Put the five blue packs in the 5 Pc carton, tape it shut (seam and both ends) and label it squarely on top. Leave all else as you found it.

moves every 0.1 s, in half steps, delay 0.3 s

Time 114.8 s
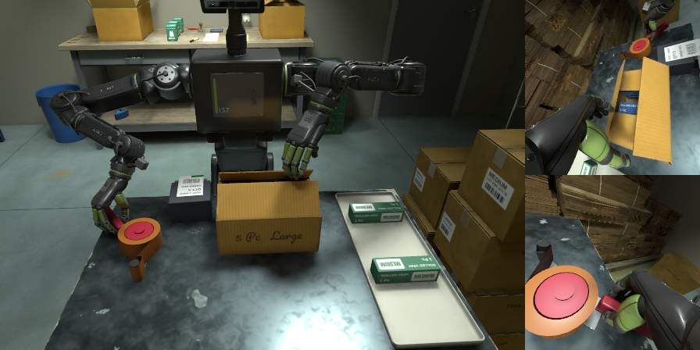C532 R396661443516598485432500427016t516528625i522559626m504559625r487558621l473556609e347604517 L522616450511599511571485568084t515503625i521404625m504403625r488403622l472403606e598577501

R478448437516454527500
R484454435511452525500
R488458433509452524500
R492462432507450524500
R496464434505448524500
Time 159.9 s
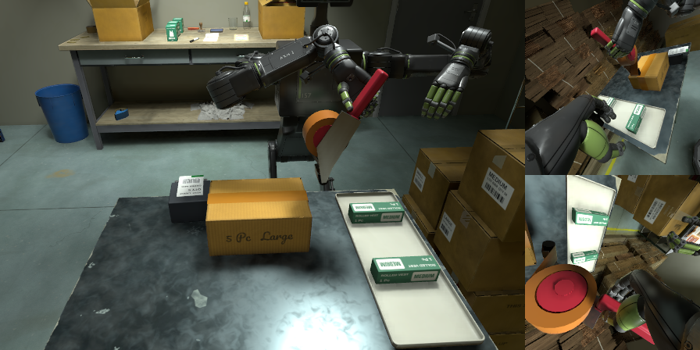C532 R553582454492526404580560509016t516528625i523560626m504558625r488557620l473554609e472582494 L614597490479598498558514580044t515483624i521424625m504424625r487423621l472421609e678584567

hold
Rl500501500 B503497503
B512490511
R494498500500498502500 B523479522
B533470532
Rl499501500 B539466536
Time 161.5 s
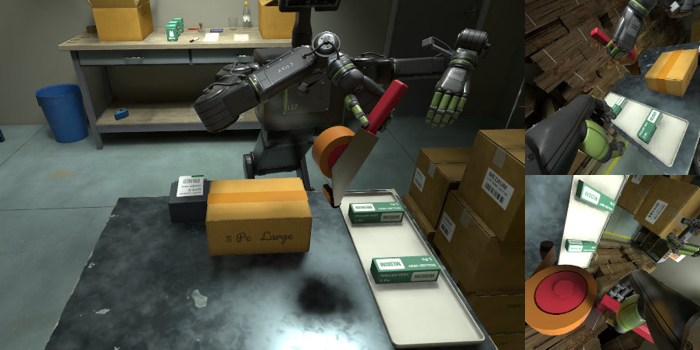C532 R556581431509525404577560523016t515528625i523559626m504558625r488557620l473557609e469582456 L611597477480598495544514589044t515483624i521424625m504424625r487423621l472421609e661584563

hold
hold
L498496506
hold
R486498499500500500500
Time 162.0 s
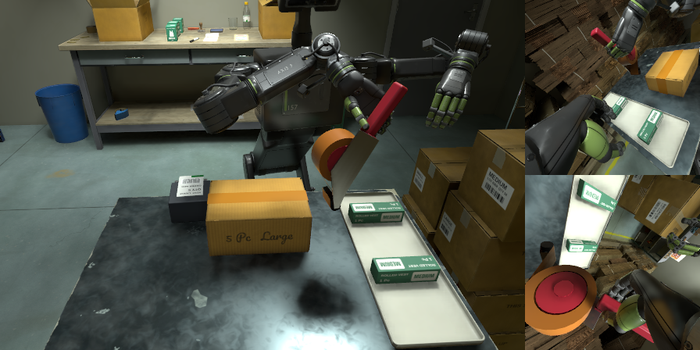C532 R555582430509526404577560523016t515528625i523559626m504558625r488557620l473557609e469582456 L610597476480598495544514589044t515483624i521424625m504424625r487423621l472421609e661584562

R470498496500502498500
R445498491502502496500 L496498500
R419498489504504494500
R401498486504504492500
R395498484504504492500
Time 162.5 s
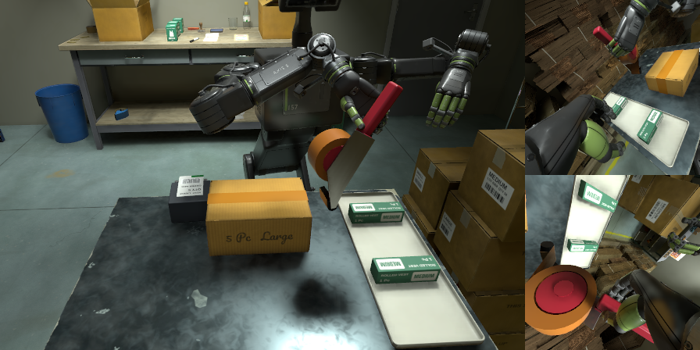C532 R552582429508526404578559523016t515528625i523559626m504558625r488557620l473557609e466583457 L611597476479598495544514589044t515483624i521424625m504424625r487423621l472421609e661584562

R393500482504506492500
R393500484504506492500
R393500484506504492500
R393500482506504492500
R393500482504506492500
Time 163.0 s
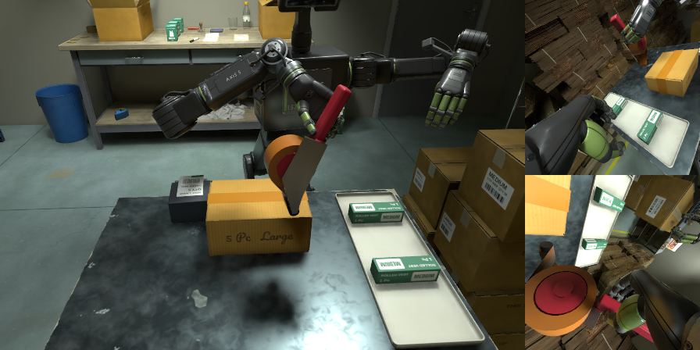C532 R525583424507529405584550521016t515528625i523559626m504558625r488557620l473557609e442589463 L610597476480598495544514589044t515483624i521424625m504424625r487423621l472421609e661584562

R391500484504506492500
R393500484504506492500
R393500484506506492500
R395502484506504492500
R395506484504504492500t495530489i497479491m501493497r500498500
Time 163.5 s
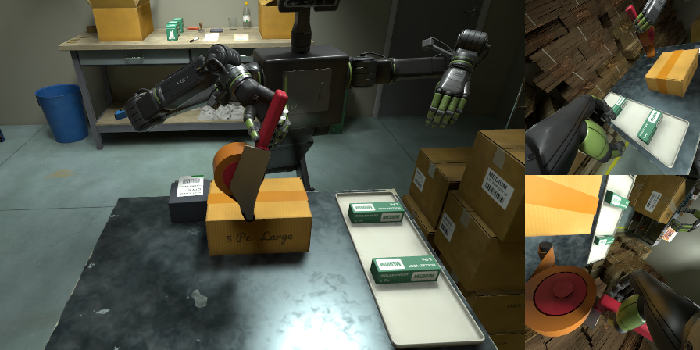C532 R496583420506532406589541520016t515528625i523559626m504558625r488557620l473557609e417593482 L610597476480598495544514589044t515483624i521424625m504424625r487423621l472421609e661584562

R395512484504504492500
R397516486504504492500
R399522488506506492500
R401526488506506492500m500494497r500497499
R401528486504504492500
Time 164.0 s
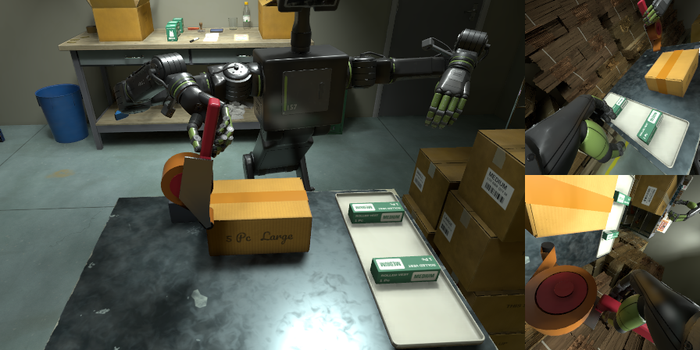C532 R467586414505536407593531517016t515528625i519559625m505558625r488557621l473557609e402590504 L610597476480598495544514589044t515483624i521424625m504424625r487423621l472421609e661584562

R401528486504504492500
R401526486504504492500
R401526486506504492500
R409530483508506492500
R423536476512508493500
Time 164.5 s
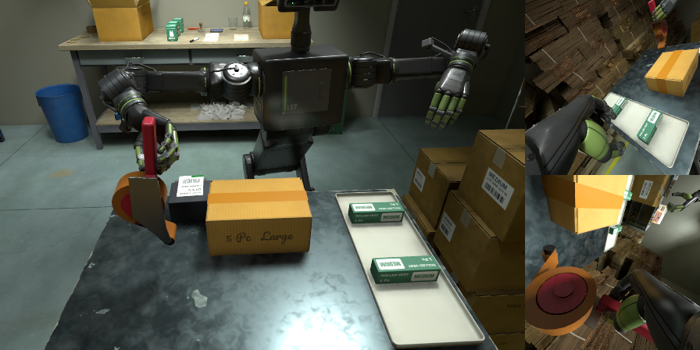C532 R439594410504539408597521513016t514528625i519559625m504558625r488557620l473557609e398583518 L610597476480598495544514589044t515483624i521424625m504424625r487423621l472421609e661584562

R442546467518516495500
R467556456528524498500
R483556451534530498500
R487548455534536496500e522530437
R484536461532540496500e525518446
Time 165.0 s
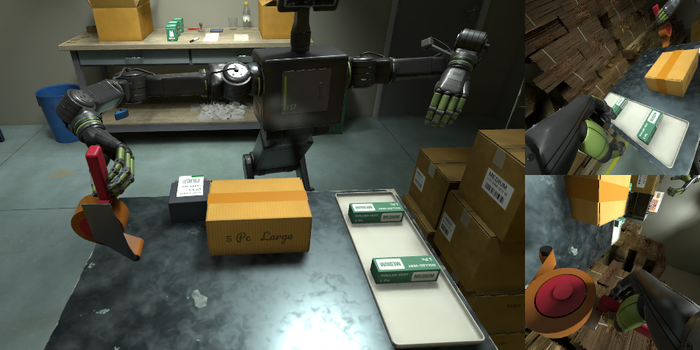C532 R417606402499550413599513506016t514527625i519559625m504558625r488557621l473557609e399586514 L610597476480598495544514589044t515483624i521424625m504424625r487423621l472421609e661584562

R478526469530542496500e525512452
R483516481520532497500e518506465
R496502494508516500500t498531488i501481492e507500484
R502494502
R502492504500500500500
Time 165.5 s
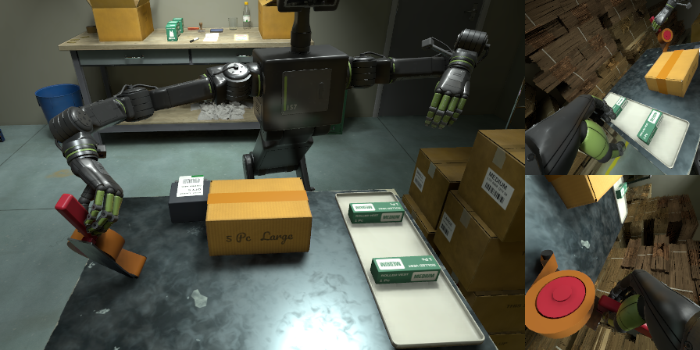C532 R410620391476574437596510474016t513527625i519558625m504558625r488557620l473557609e406594497 L610597475480598495544513589044t515483624i521424625m504424625r487423621l472421609e661584562

R502494504
hold
R492502500506512498500
R478512497516530493500
R468516500519542489500
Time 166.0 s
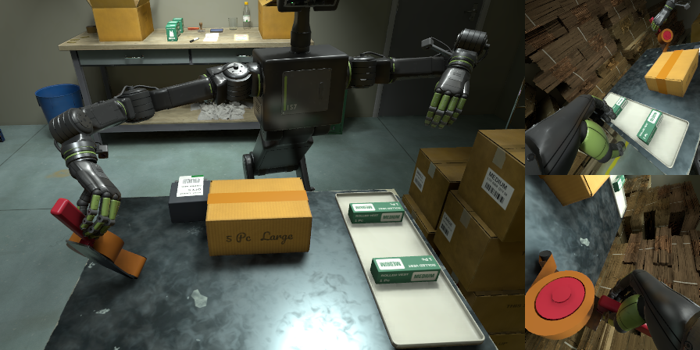C532 R410620391475575438596509473016t513527625i520558625m504558625r488557621l473557609e406594496 L610597476480598495544514589044t515483624i521424625m504424625r487423621l472421609e661584562

R464516506519546489500t499531489m500495499
R461516512517546489500
R461516514515548487500
R463518520513548485500
R466520528513548485500
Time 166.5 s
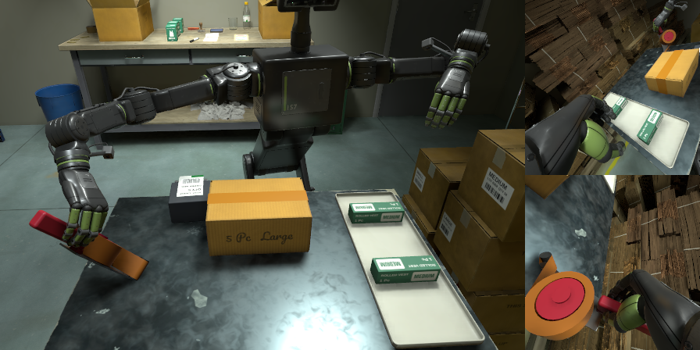C532 R402625391466585459583507445017t513527625i520558625m504558625r488557621l473557609e408594494 L610597475480598495544513589044t515483624i521424625m504424625r487423621l472421609e661584562

R468522538511548483500t500531488
R471522546507548484500
R471522552507546484500
R473522552507546482500
R479524553505548480500
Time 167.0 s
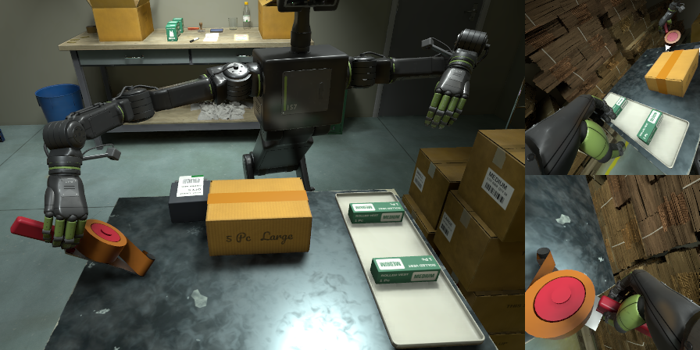C532 R391633401469594487548504412017t513527625i520558625m504558625r488557621l473557609e405594500 L610597476480598495544513589044t515483624i521424625m504424625r487423621l472421609e661584562

R485524557503548480500t501531488r500495498
R493526560499548482500
R502528566497548480500
R508528568497546478500e486468567
R510528568495546480500
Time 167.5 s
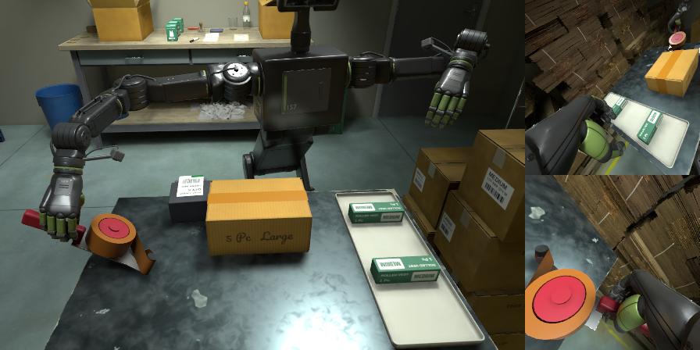C532 R386640414483599500511502401017t513527625i520558625m504558625r488558621l473557609e400590510 L610597476480598495544513589044t515483624i521424625m504424625r487423621l472421609e661584562

R512528561495542480500t502532489
R511528555495538482500
R512524543495530484500
R514522533493522486500
R515522525493518488500t503533488i500483493
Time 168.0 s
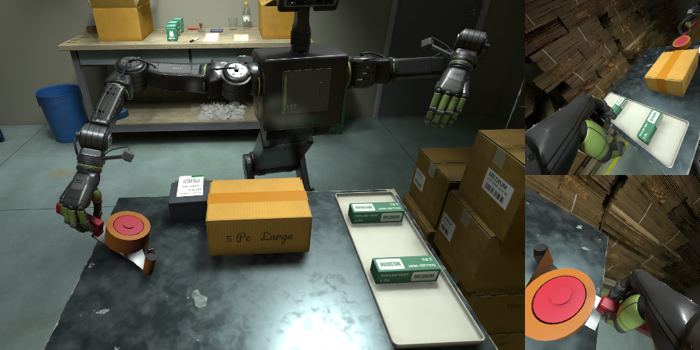C532 R389649432503600498470499405017t513526625i520558625m504558625r487557621l473557609e397581527 L610597476480598495544514589044t515483624i521424625m504424625r487423621l472421609e661584562

R513520523493518490500
R513520523493518490500
R513520523491516488500
R515520523491516488500
R517518523493516490500t504533488i497485494
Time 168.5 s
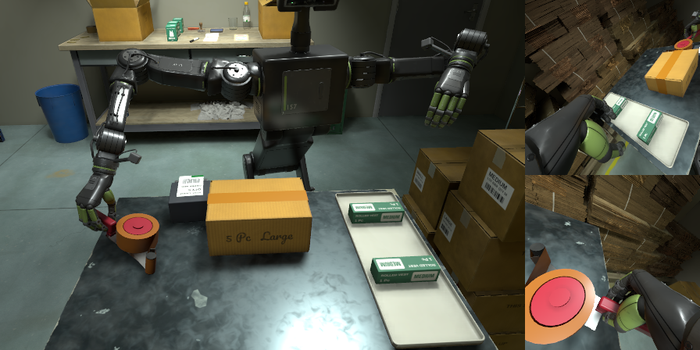C532 R393657440514598489449497414017t513526625i523556625m504558625r487557621l473557609e397576534 L610597476480598495544514589044t515483624i521424625m504424625r487423621l472421609e661584562

R513514519496512492500
R509510512496508494500t503532489
R506508506496504496500t501515496i498492497m500498499r500497499
Rt499499500i501499500m500500499r500501500l500501500
Rt499497500i501501500m500502500r500503500l500503500
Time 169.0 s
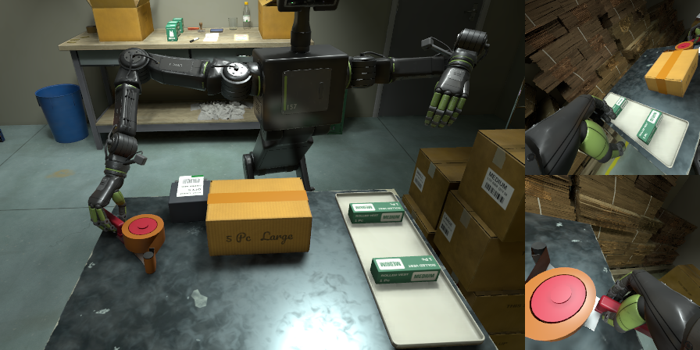C532 R396662445520596481439497420017t515527625i523558626m504558626r487558621l473557609e397577538 L610597476480598495544514589044t515483624i521424625m504424625r487423621l472421609e661584562

Rt499495500i501503499m500504500r500504500l500505500
Rt499491499i500510499m500513500r500509500l500511500
Rt500488499i501519499r500513500l499515501
Rt500494499i498515500m500513500l500512501
Rt501499500i498508500r500510500l500511500
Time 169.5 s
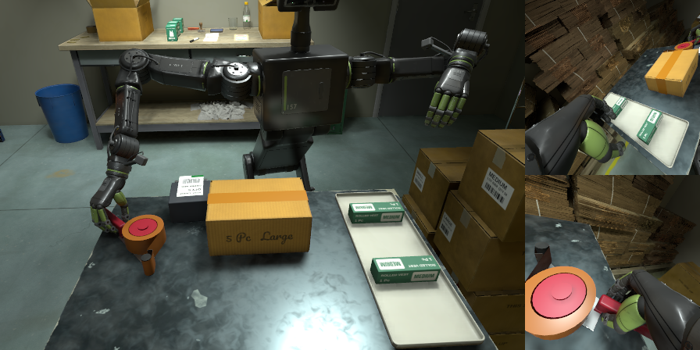C532 R396663445521595479439497421024t514523625i523561625m504561626r487561621l473561609e397578539 L610597476480598495544514589044t515483624i521424625m504424625r487423621l472421609e661584562

Rl500506499
Rt501502500
hold
Rt500501500
hold
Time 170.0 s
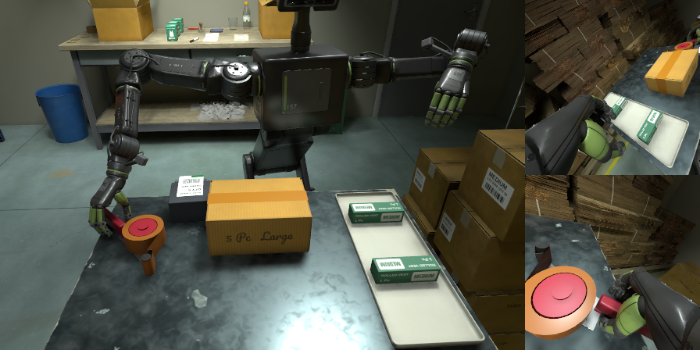C532 R396663445521596479439497421046t515516625i522576625m504576626r487576621l473578609e397578539 L610597476480598495544514589044t515483624i521424625m504424625r487423621l472421609e661584562

hold
Ri499500500
hold
R502498498
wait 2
R502496500
R502486500
R502470500
R500446500
R500424500
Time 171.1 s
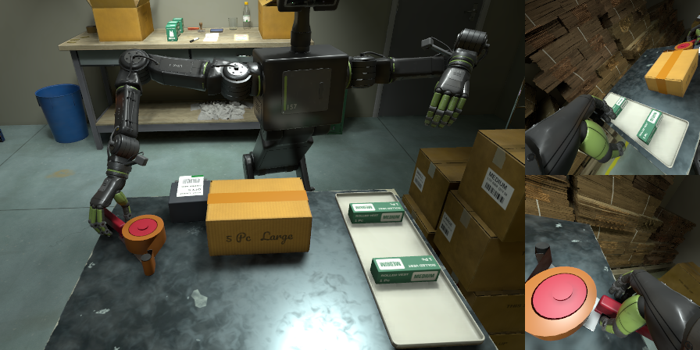C532 R396662445521596479439497421045t515517624i521576625m504576626r487576621l473579609e397578539 L610597476480598495544514589044t515483624i521424625m504424625r487423621l472421609e661584562

R504412502500500502500
R510406503498496504500t500505500i500496501m500494500r500496500l500494500e510472535
R523408509492486508500
R537414514489478513500t500505500i500495500r500496500
R555428519483468517500t500504499m500498499r500497500
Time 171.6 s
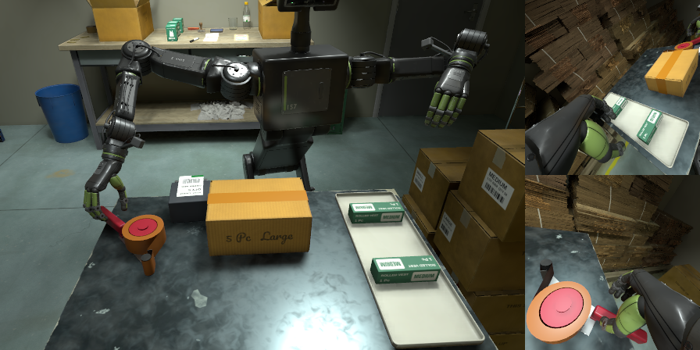C532 R397647445520596479439496421045t515517624i521576625m504576626r487576621l473579609e398571544 L610597476480598495544514589044t515483624i521424625m504424625r487423621l472421609e661584562

R567442522477460521500t500510498i500494499m500497499
R569458524473456522500t500502500i500498500m500499500
R570476526471454520500t500505499i500496499m500498499
R570490526469454516500t500496501i500502500m500501500
R570498526467454514500
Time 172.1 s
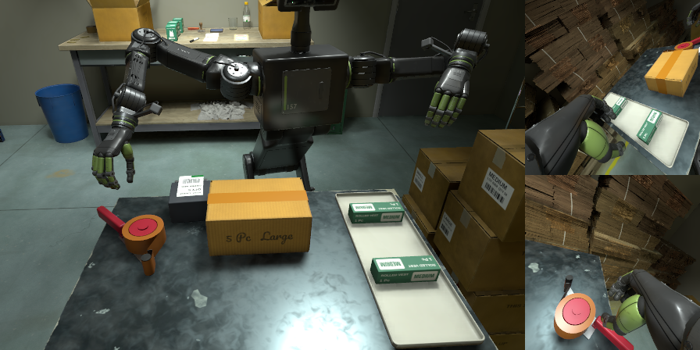C532 R408626449512595470461477411031t515525624i521570625m504570625r487571621l473573609e403565557 L610597476480598495544514589044t515483624i521424625m504424625r487423621l472421609e661584562

R570500526467454512500m500502501
R570500526467456510500
R568500526468458506500t500499500
R561500523472462502500
R543500518480472501500
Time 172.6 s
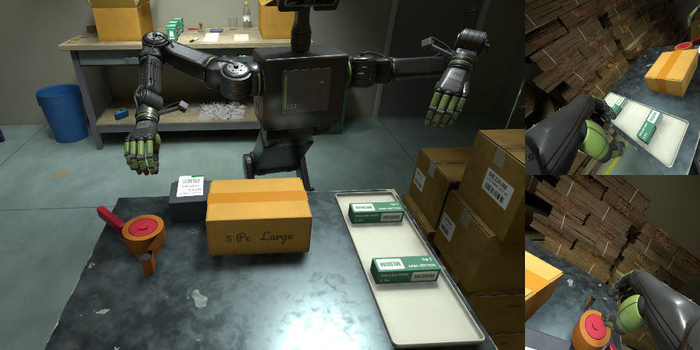C532 R427622456515584448505447416031t515524624i521570625m504570625r487571621l473573609e407571571 L610597476480598495544514589044t515483624i521424625m504424625r487423621l472421609e661584562

R529498510488482501500
R514498503
hold
R500500498500498498500
hold
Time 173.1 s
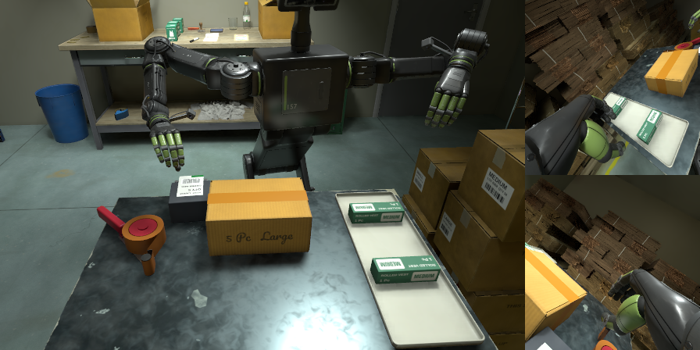C532 R441621461529571436529429436032t515524624i521570625m504570625r487571621l473573609e407575574 L610597476480598495544514589044t515483624i521424625m504424625r487423621l472421609e661584562

R500500498500500500500
hold
hold
hold
hold
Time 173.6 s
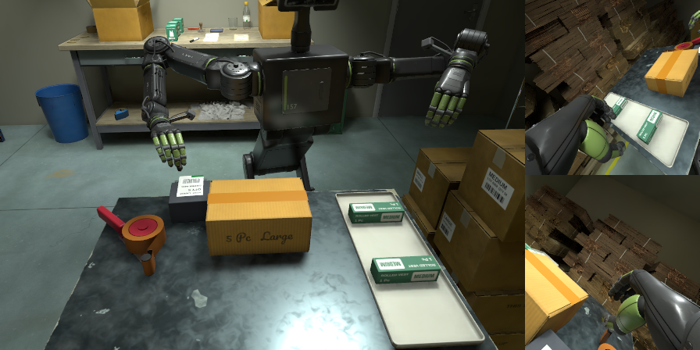C532 R442621461530570436530429436032t515524624i521570625m504570625r487571621l473573609e407575573 L610597476480598495544514589044t515483624i521424625m504424625r487423621l472421609e661584562

R500500496
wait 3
Rt500499501i500502501m500499500
Rt500491502i499510502m500491494r500495498l500499500
Rt500479502i497520502m501478478r501482487l503485496
Rt500473500i495529499m502474459r502470467l506469480
Rt500473497i495525496m501482460r503475453l506468461
Ri498516496m500494473r501489462l503482460
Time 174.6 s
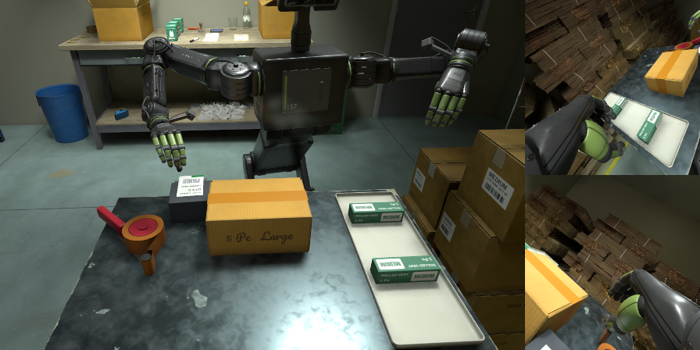C532 R441621461530570436530429436035t515521625i521573626m504568624r487570621l473573609e407576573 L610597476480598495544514589044t515483624i521424625m504424625r487423621l472421609e661584562

Ri499506498m501499489r501499478l500496471
Rm500500495l500500487
Rm501501497r500500496l500500495
Rt500499500 B499503496
Rl500500499 B496511483
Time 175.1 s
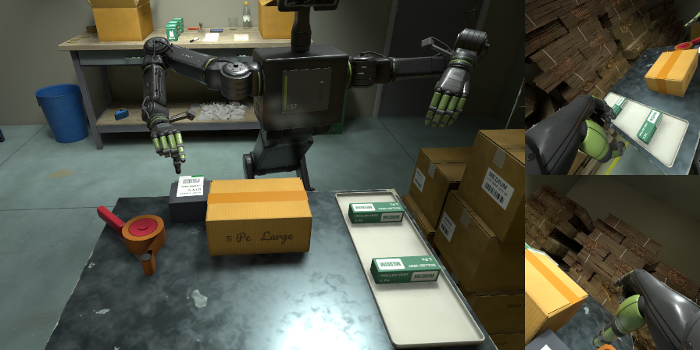C532 R442621461530570436530429436069t515489623i516603625m506543578r490540570l479539565e407576573 L610597476480598495544514589044t515483624i521424625m504424625r487423621l472421609e661584562

B492521465
B489531450
B486538441
R506494502 B485541437
B486539439
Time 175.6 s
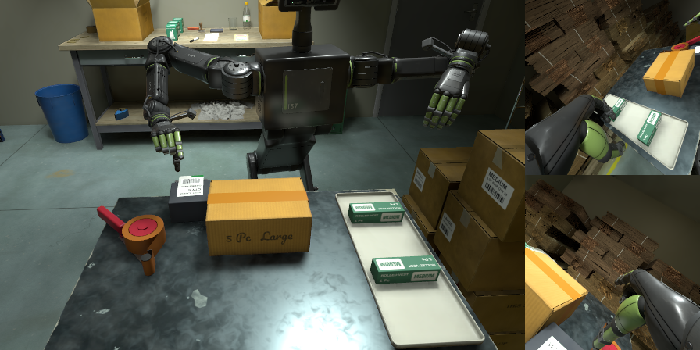C532 R439622467527571435526429435072t515488623i515606624m507544575r490540566l478539560e412576582 L608597474480598496549513586044t515483624i521424625m504424625r487423621l472421609e665584558

B489534447
B492525460
B495514477
hold
hold
